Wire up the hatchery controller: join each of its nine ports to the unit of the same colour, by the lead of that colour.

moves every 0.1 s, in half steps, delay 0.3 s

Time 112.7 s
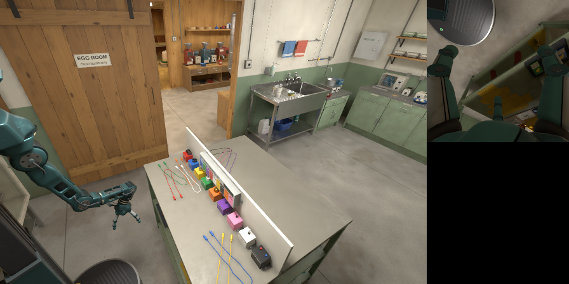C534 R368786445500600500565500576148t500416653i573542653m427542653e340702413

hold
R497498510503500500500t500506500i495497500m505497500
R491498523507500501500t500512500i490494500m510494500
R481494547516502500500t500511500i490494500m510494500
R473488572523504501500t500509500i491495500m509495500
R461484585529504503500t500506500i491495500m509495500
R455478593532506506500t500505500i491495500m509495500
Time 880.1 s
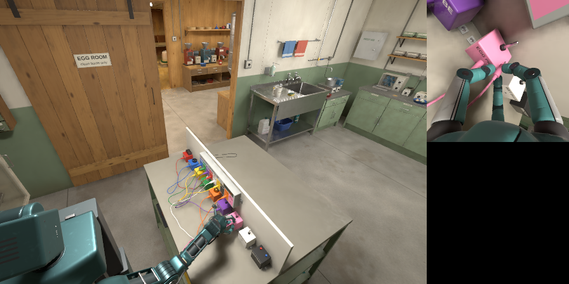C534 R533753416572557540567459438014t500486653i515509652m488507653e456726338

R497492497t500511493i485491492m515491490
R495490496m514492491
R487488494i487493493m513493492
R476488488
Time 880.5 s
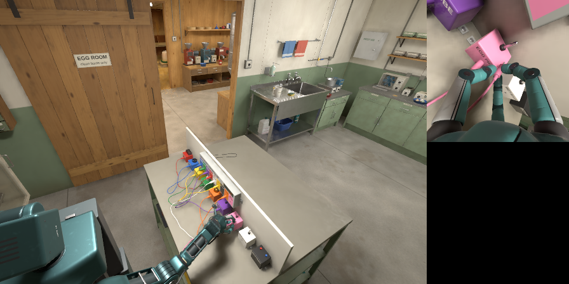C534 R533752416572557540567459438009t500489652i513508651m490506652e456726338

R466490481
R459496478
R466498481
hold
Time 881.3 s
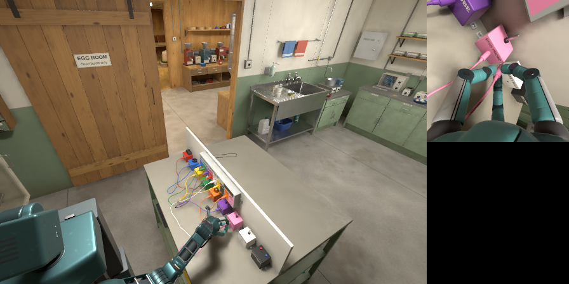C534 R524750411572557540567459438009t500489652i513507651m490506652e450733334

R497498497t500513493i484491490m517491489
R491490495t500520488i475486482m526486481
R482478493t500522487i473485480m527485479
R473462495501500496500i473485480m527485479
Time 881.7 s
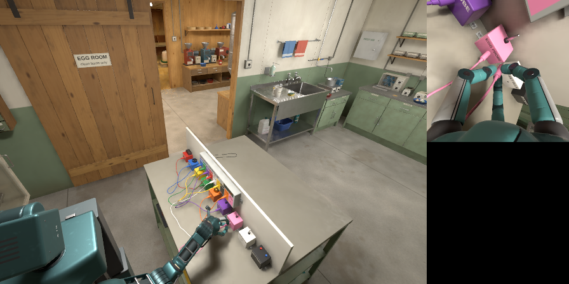C534 R524750411572557540567459438009t500489652i513507651m490506652e450733334

R467448501504500493500t500521487m527485479
R472436524506500487500m527485479
R480428546510500482500
R488424561512500476500
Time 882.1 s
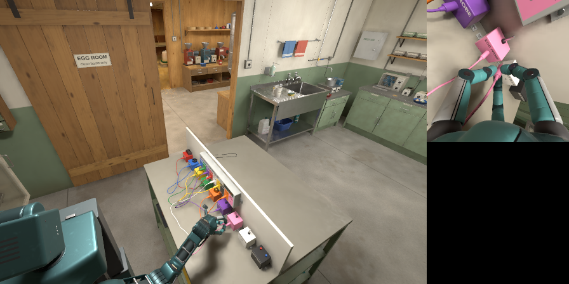C534 R519742410573555541566458438007t500490651i512507651m491505651e448734334

R492434564514500475500
R499458557511500478500
R505484544507500485500
R511512528504500493500
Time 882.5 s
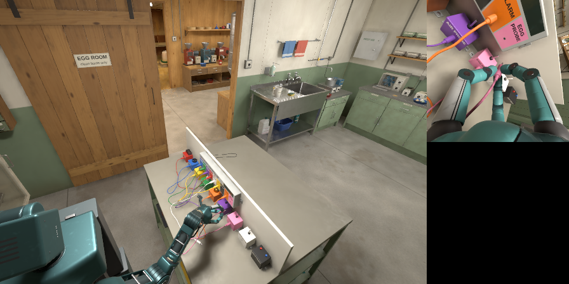C534 R516728420580542544560454434007t500489651i512507651m491505651e446732339

R513528516503500497500
R513530509
R509520505i473485480m527486479
R506508502m527486479
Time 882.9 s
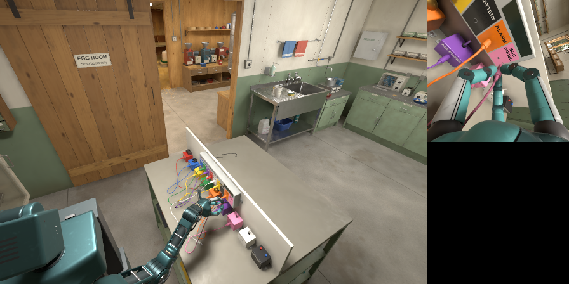C534 R518727429583532545556452432007t500489651i512507651m491505651e445730343

Rm527486479
Rm527486479
Rm527486479
Rm527486479
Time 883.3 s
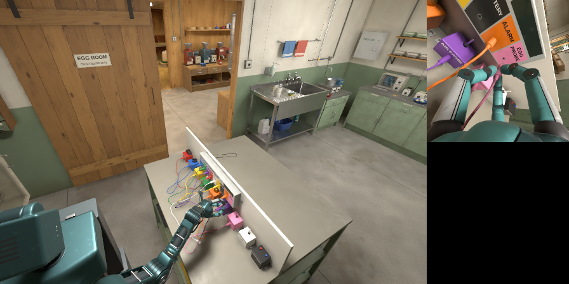C534 R519730430583532546556452432007t500489651i512507651m491505651e445730343

Rm527486479
Rm527486479
Rm527486479
Rm527486479
R503500503500502500500i473485479m527486479
R509502505500504500500m527486479
R513502509500504500500i473485479m527486479
R515504510500504500500i473485479m527486479
R515502507i473485479m527486479
R512500505i473485479m527486479
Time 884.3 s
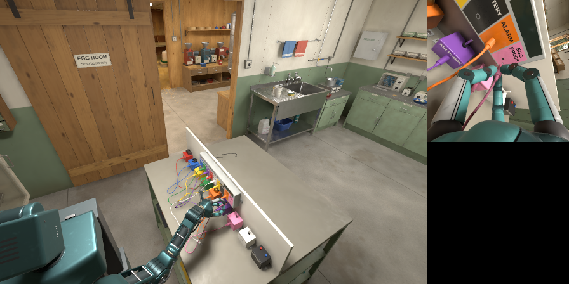C534 R520730430584532544555452431007t500489651i512507651m491505651e446729343

R512500505i473485479m527487479
R510500506i473485479m527487479
R509500505i473485479m527487479
R509500502t500522486i474485480m527484479
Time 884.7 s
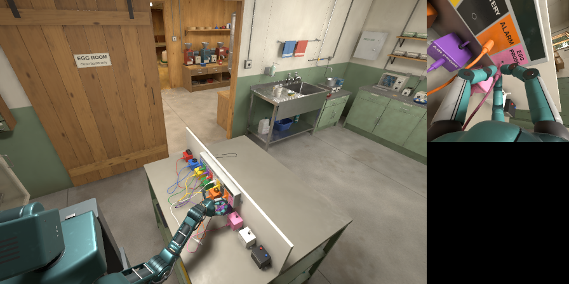C534 R523731432585532543553452430007t500489651i512507651m491505651e447727345

Rt500525484i470483477m530483475
Rt500527481i467481472m533481470
R504500501t500530478i464479468m536479466
hold
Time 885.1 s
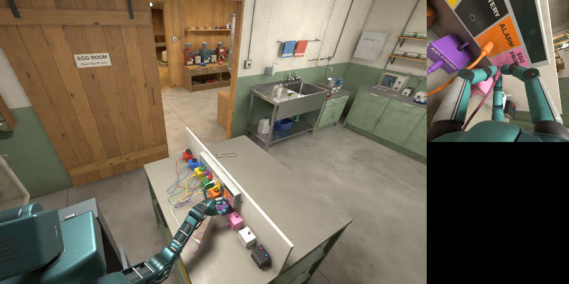C534 R524731433584532543554452430007t500490651i512507651m491505651e448726346

hold
R504502501501500498500
R506502502504498495500
R510502503504498495500
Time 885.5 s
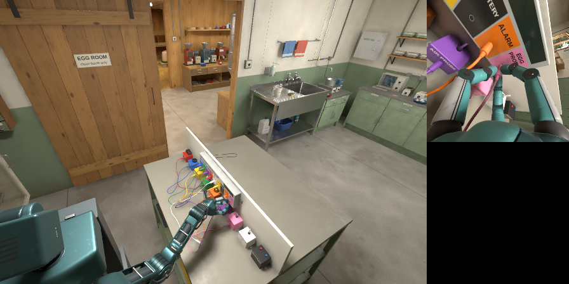C534 R525731433584532543553452430006t500490651i512507651m491505651e448726346

R512500505501498496500
R516500506501498496500
R519500508504498495500
R522500508504498495500
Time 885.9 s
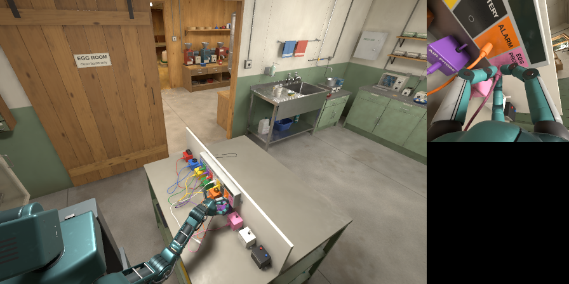C534 R525731433585529545553452430006t500490651i512507651m491505651e448726345

R523500509502498494500
R522500511
R524500512503500497500
hold
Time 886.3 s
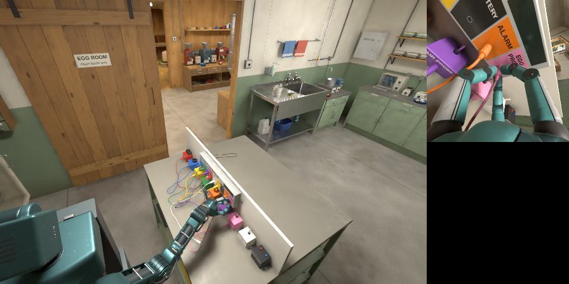C534 R527731434585526547553452430006t500490651i512507651m491505650e449726345

R525500511
hold
hold
hold
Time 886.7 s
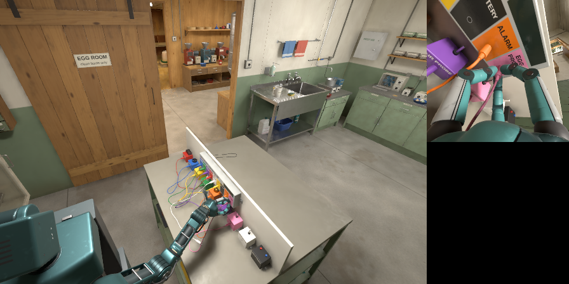C534 R527731434585524547553452430006t500491650i512507651m491505650e449726345

R516500509
R510500503
R506500502
R503500500t500528480i465480469m535480468
Rt500520486i473484478m527485478
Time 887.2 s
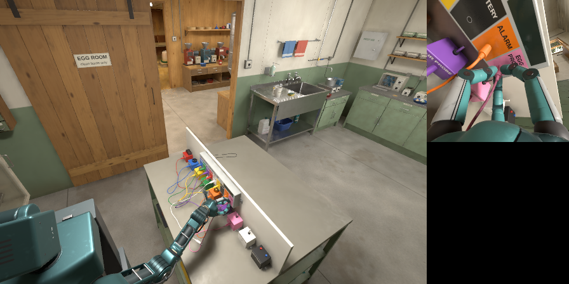C534 R527731434585524547553452430006t500490650i512507651m491505650e449726345

R503500500t500504497i490494494m508495494
Rt500491501i504502501m493504501
R502500501t500490502i506503502m491505502
Rt500490503i506504502m490505503
Rt500493502m495503502
